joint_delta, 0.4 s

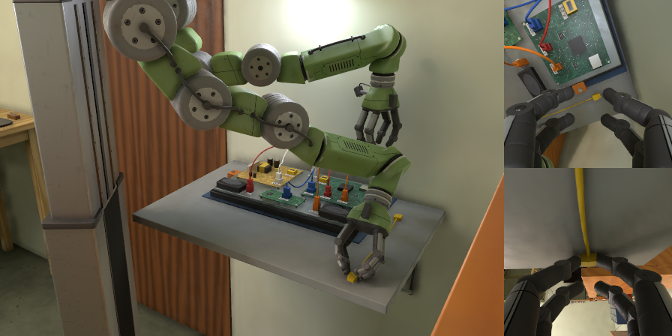R joints -18 36 22 13 25 -137 106, 489 -180 27, -41 -59 -70, 82 -58 0, 17, tips 18 -15 147, 18 18 147, -18 15 147, -18 -13 147. L joints -6 19 67 21 52 -135 -93, 608 138 200, 0 -2 -100, 86 50 -1, 33, tips 18 25 146, 18 -24 146, -18 -24 146, -18 25 147. Torso joints 830. Base. Camera 257 -1045 618, 2 92 -38, 100 -2 0

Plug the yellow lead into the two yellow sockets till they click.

R501506491500498503497499t500500499i500499500m500492500r500509500 L500501499500500500500501t500500500i500499500m500500500r500499500 B500500500
